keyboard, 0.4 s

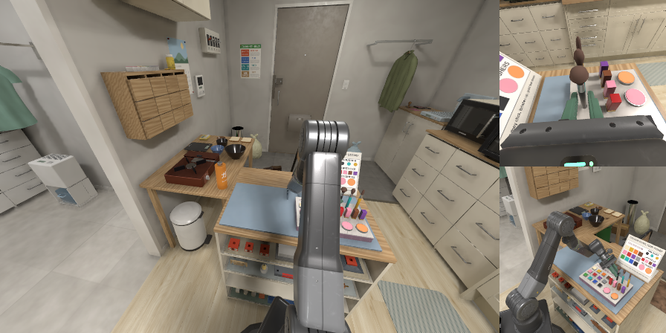R 423 546 592, 81 56 -16, -20 0 -98, 19. Base. Camera 639, 0 52 85, 100 0 0

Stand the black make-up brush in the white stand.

> a41 r41 w8 z40
